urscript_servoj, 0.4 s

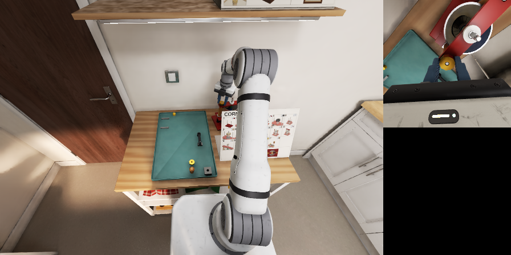R joints 6 43 79 0 58 28, 692 -69 1058, 0 0 -100, -56 -83 0, 31. Torso joints 610. Base. Head -2 50. Camera 1 147 1638, 65 -2 -76, -4 -100 0
servoj([0.1096, 0.7535, 1.3768, 0.0037, 1.0079, 0.4828])
rq_move(184)
set_torso([0.610])
set_base([0.000, 0.000, 0.0000])
set_head([-0.0372, 0.8671])

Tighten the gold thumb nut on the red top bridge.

servoj([0.1090, 0.7561, 1.3729, 0.0009, 1.0163, 1.3903])
rq_move(255)
set_base([0.000, 0.000, -0.0004])
